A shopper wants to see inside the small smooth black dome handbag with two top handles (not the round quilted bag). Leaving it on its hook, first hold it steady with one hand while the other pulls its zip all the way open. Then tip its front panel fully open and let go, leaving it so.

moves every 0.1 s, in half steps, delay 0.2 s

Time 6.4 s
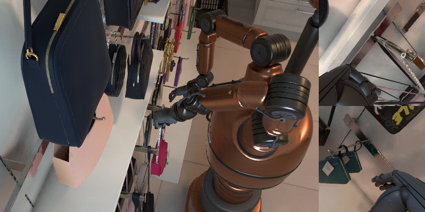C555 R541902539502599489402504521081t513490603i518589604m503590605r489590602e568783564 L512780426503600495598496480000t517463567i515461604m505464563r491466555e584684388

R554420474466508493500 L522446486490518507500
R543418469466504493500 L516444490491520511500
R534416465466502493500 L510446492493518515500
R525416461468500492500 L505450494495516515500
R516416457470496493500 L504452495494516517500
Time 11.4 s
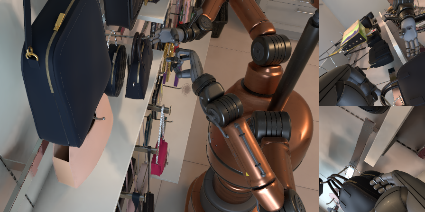C555 R507722469483464408402502518070t513498605i518580605m503581605r490581602e578747572 L511698428410520538473542414000t517463567i515461604m505464563r491466555e584736336

R459480479498512499500 L487502505
R477472469496510498500t500505500i500496500m500495500r500495500 L489500504499502502500
R488468464497508497500 L489500504499502502500
R493470462499506497500i500496500m500495500r500495500 L487502505
R495474467501504498500t500504500i500496500m500495500r500495500 L487502505
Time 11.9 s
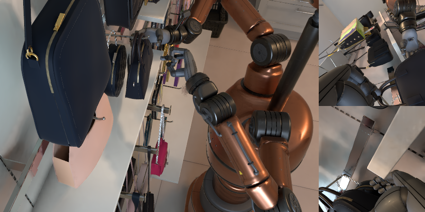C555 R494716463472462412404504529063t513502605i518577605m503577605r490578602e565738563 L506698430410519539471542414000t517463567i515461604m505464563r491466555e580736337

R496480474t500504500i500496500m500495500r500495500 L486502507
R498488486t500504500i500496500m500495500r500495500 L486500507
R499494493t500504500i500495500m500495500r500495500 L489500506501500503500
R501496498t500504500i500495500m500495500r500495500 L489502506
Rt500504500i500495500m500495500r500495500 L487502505
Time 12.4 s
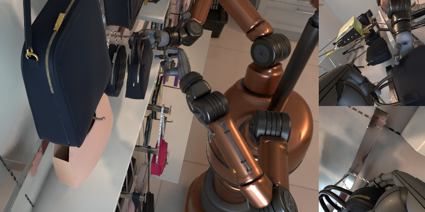C555 R493712457470462412405504530051t513507605i518571605m504570605r490571602e561732557 L502699431410518539471542414000t517463567i515461604m505464563r491466555e578735338

Rt500504500i500495500m500495500r500495500 L487500505500502500500
Rt500504500i500495500m500495500r500495500 L487500505
Rt500504500i500495500m500495500r500495500 L487502505
Rt500504500i500495500m500495500r500495500 L489502506499500502500
Rt500499500i500495500m500495500r499500500 L491500505
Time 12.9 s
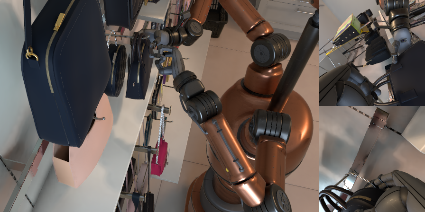C555 R493712457470462412405504530038t513512605i517564605m504562605r490564602e562732557 L499699433410518540470542414000t517463567i515461604m505464563r491466555e574735339

Ri500495500m500495500r500501500
Ri500494500m500500499
Ri500494500m500501500 L500500500
Ri500494500
Rt500508499i500497499m500497500r500499500
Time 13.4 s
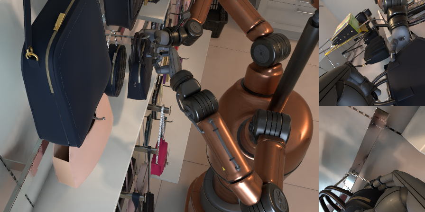C555 R493712457470462412405504530035t513510605i517556606m504559605r490564602e562732557 L497700434410517540470542414000t517463567i515461604m505464563r491466555e573734339

Rt501518497i500493497m500494498r500498499
Rt501526495i500489496m500492498r500496499
Rt502526494i499487495m500493497
R500500500t502527493i499485495m500491497 L496498498
Rt502527493i499484495m500490497r500497500 L490498498499500497500
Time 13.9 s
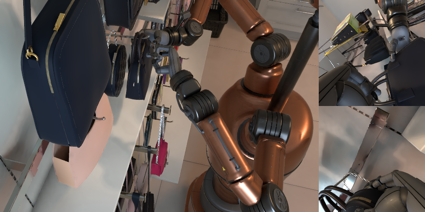C555 R493712456470462412405504530031t513513604i518555605m503558605r490562602e562732557 L497700434410517540470542414000t517463567i515461604m505464563r491466555e572734339

Rt502528493 L484500497
Rt502528492i500483494 L481504498499500497500
Rt502529492r500497499 L484506497
Rt502530491r500496499 L490512498
L497518501
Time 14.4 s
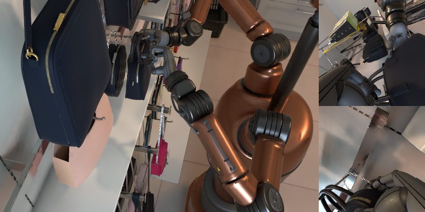C555 R493712456470462412405504530030t514513605i518555605m503557605r489561602e561732557 L493700433410519540471542414000t517463567i515461604m505464563r491466555e569736340

Rt502532490i498482494m501490497 L502522501
Rt502534489i498481493m501489496 L502528505
L500532513i500501500
Rt501533489i500480492 L502532525i501503499
R497500501500500500500 L497500501500500500500
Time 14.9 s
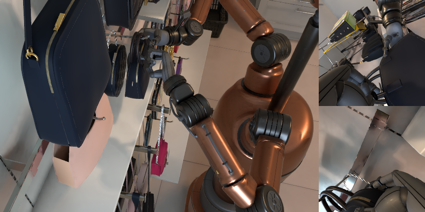C555 R493711457470462413405504531030t514514605i517555606m504558605r489561602e562732557 L493703432410516540471543415000t517463567i514455606m505464563r491466555e570737339

hold
Li500504499
Li500504499
Li501504499
Li501504499
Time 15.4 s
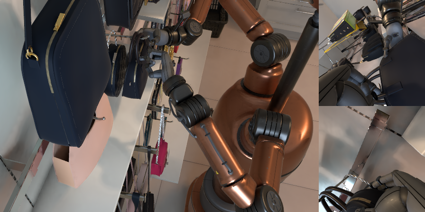C555 R492711457470462412405504531030t512514605i518554605m504558605r489561602e562732557 L492703432410516540470544415000t517463567i514459605m505464563r491466555e570737339

L499498502500502500500
L499496502500506500500
L499492502498508499500i500502499
L499488502498508499500
L499486502500508500500
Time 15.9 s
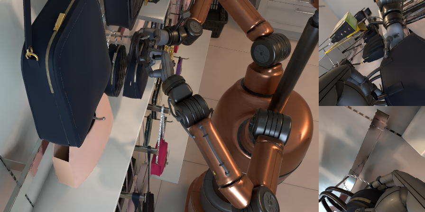C555 R492711457470462413405504531030t513514605i518554605m504557605r489561602e562732557 L492702433411517543467543416000t517463567i515462604m505464563r491466555e566740340

L501490503i500501500
Rt504533489i499481493r501496499 L501494503i499497501
hold
hold
hold
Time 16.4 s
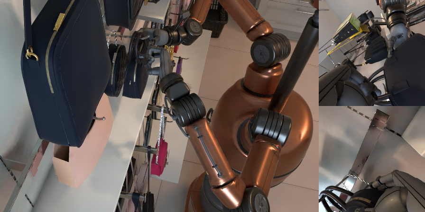C555 R492711457470462413405504531030t514514605i519554605m504557605r490561602e562732557 L492700433413517546464543417000t517463567i515462604m505464563r491466555e563742341

hold
L498498504499500497500
L496498505500500496500
L493500506500500496500
L491504505500500496500
R502500501 L494510504
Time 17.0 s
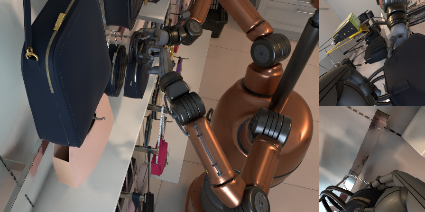C555 R492711457470462413405504531030t514514605i519554605m504557605r490561602e562732557 L492700434413519546465543417000t517463567i515462604m505464563r491466555e563741341

L497516501
L500522500
L501526503
L501528512i500501500
L502530521
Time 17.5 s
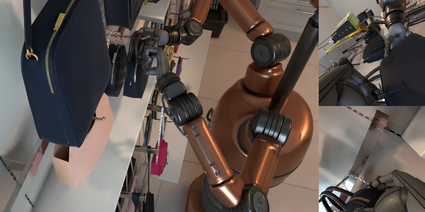C555 R492711458469462413405503532030t514514605i519555606m504557605r490561602e562732557 L491702434413519546466545417000t517463567i514458605m505464563r491466555e563742341

L504530530
R497500501500500500500 L496498498500500500500i501504499
Li502509497
Li502510497
hold
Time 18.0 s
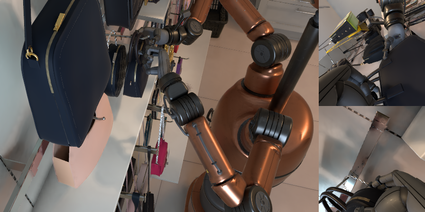C555 R492711458469462413405503532030t514514605i519555606m504558605r490561602e562731557 L491702434413517546466546418000t517463567i514454606m505464563r491466555e563742341

R501500503 Li501506498
L498506499498500499500
L498508499i501506498
L499512502497500497500
L499518506495500496500
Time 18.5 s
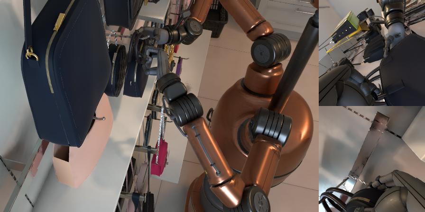C555 R492711458469462413405503532030t514514605i519554606m504557605r490561602e562731557 L490702435413517546466545418000t517463567i514458605m505464563r491466555e563742341

L499522511495502496500i501507497
Rt502533489i497480491r500497500 L501522516i501508497
L501522522495504496500
L502524529495506496500i501508497
Ri501480492 L503524532495510496500
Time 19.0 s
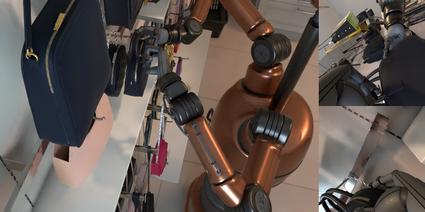C555 R492710458469462413406503533030t514514604i516555605m504558605r490561602e562732558 L491702436413518546466545418000t517463567i514459605m505464563r491466555e563740341

R499504497 L504526535495514497500
R496500505500500500500 L496502500500496500500i501506498
hold
L494494493i501505497
hold
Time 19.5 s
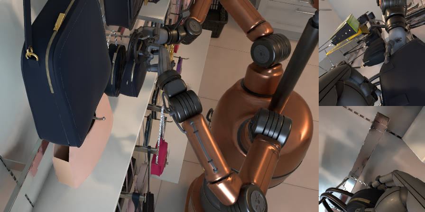C555 R491710459469462413406502533030t512514604i520554605m504558605r490562602e562732558 L491702438413517547465545418000t517463567i515461604m505464563r491466555e562739342

hold
L499498493503502497500i501503498
L505496489510506493500i501503499
R503500503 L515492483518508490500i501508497
L523490480522512486500i500503500
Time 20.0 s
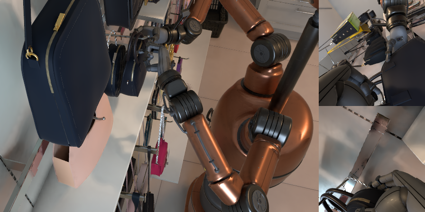C555 R491710459469462413406502533030t513514604i520554605m504558605r490562602e562731558 L492701437414518549464547419000t517463567i515460604m505464563r491466555e562740342

R501502503497498501500t504533489r500495499 L524488482524512482500i500499501
R501502503496498500500 L517490486524510480500i499496502
R500502500496498500500 L509494489522508475500
R500504500496498500500 L502498490520506472500
R500504500494496499500 L498498490519506469500
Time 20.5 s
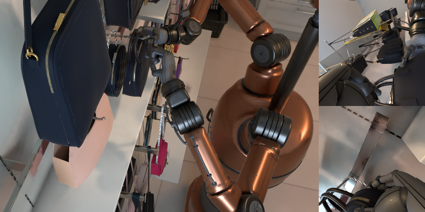C555 R491711458470461413405503532030t514513605i520554605m504557605r490560602e562733558 L496699433423520560467568435000t517463567i515461604m505464563r491466555e561750340

R501504498494496499500 L497498492517504468500i500499500
R500502500496498500500 L497500492516504470500
R500502500496498500500 L499500493516504470500
R501504498494496499500 L498500490517504468500
R501504498 L498500490519504469500i500499501
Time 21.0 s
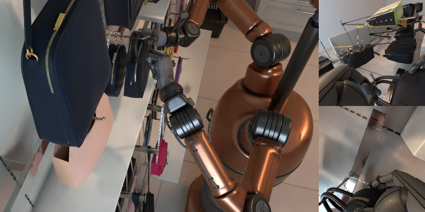C555 R491711458472457414404504529030t515513605i520554605m504557605r490560602e559737558 L496699430435532569490586450000t517463567i515462604m505464563r491466555e566747338

R500502500496498500500 L497500492519504469500
R502502501 L497500492516504470500
L497500492516504470500i500499500
L497500492519504469500
L498500490519504469500
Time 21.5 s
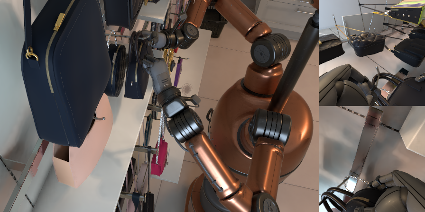C555 R491712457474454415404505527030t515513605i520554605m504557605r490560602e558740557 L496700427448538577515592465000t517463567i515461604m505464563r491466555e570744337

R501500503 L498500490517504468500i500501500
L497500492516504470500
Rt502534489i497480492m500490497 L497502492516504470500i500501500
L497502492517504468500i500499500
L498500490519504469500
